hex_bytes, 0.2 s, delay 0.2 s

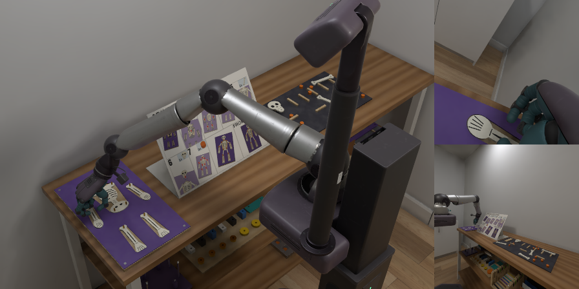R -380 1325 1168, 4 100 -4, -86 1 -51, 10, tips 18 29 107, 18 65 108, 6 43 74, -10 41 66, -21 40 59. Base. Camera 1364, 0 66 75, 100 0 0

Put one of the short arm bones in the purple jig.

94B6077BD7E47F68D5E598008008008007F3801800800800800800800800800800800800800
